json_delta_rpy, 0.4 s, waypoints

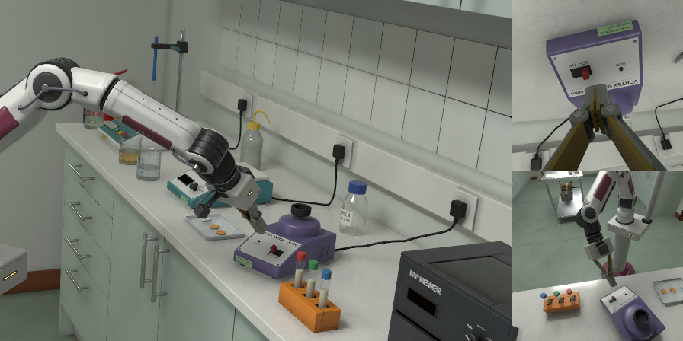R 697 280 118, 28 63 -73, -91 40 0, 0. Camera 1168 -1391 730, -27 92 -27, 95 31 10

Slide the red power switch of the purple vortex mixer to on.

{"arm": {"position": {"x": 0.8, "y": 20.4, "z": -38.5}, "rotation": {"roll": 0.0, "pitch": 0.0, "yaw": 0.5}}}
